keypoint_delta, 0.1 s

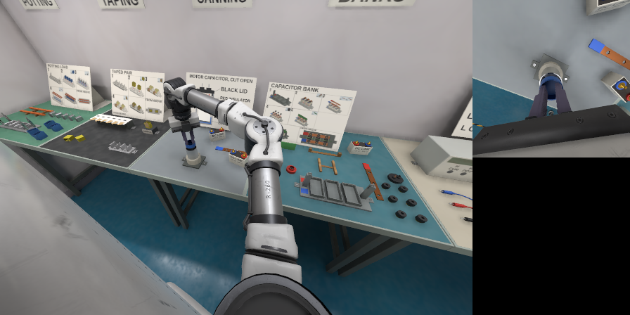R -204 414 560, 1 100 0, 92 -1 39, 17. Base. Camera 536, 0 67 74, 100 0 0

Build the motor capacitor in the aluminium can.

R500509500496500498504500502 B500500500
